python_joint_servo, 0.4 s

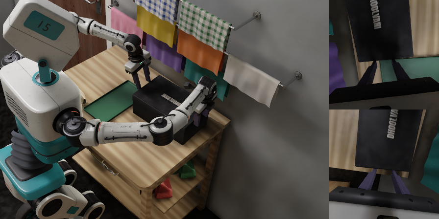R joints 102 48 -98 64 102 -82 -84, 609 -355 121, 18 14 -97, 97 16 21, 55. L joints 107 8 -102 74 99 -77 -16, 553 -14 121, 22 -7 -97, -97 -15 -21, 55. Torso joints 279. Base. Camera -470 -1209 1480, 50 51 -70, 75 -65 7
right.servo_j([1.785, 0.832, -1.718, 1.121, 1.782, -1.426, -1.467])
right.gripper.move(0.055)
left.servo_j([1.865, 0.139, -1.777, 1.299, 1.723, -1.337, -0.279])
left.gripper.move(0.055)
torso.move(0.279)
base.move(0.000, 0.000, 0.000)

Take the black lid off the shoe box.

right.servo_j([1.794, 0.830, -1.738, 1.164, 1.728, -1.412, -1.419])
left.servo_j([1.866, 0.100, -1.793, 1.264, 1.719, -1.372, -0.284])
